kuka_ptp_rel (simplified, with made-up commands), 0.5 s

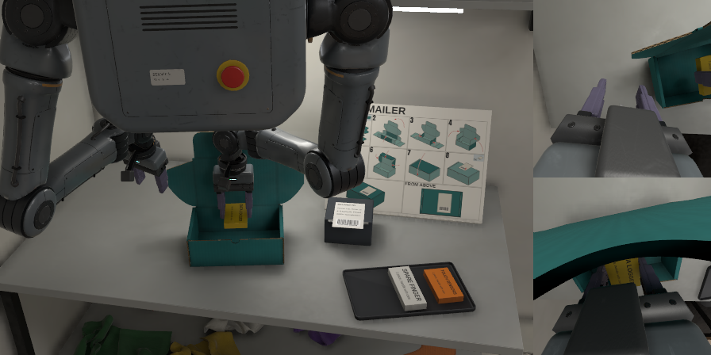R joints 7 -1 -31 79 -38 -85 68, 378 -10 112, 0 0 -100, 1 -100 0, 55. L joints -14 17 -17 114 -11 -74 8, 401 194 191, 38 0 -92, -41 -90 -17, 55. Torso joints 669. Base. Camera -990 -120 994, 87 2 -50, 0 -100 -3

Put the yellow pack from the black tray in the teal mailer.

R: PTP_REL {A1 3.91, A2 -2.70, A3 -4.59, A4 -5.67, A5 1.43, A6 1.44, A7 3.22}
R: GRIP(45.3)
L: PTP_REL {A1 -0.01, A2 -0.05, A3 0.11, A4 0.02, A5 -0.08, A6 -0.03, A7 -0.04}
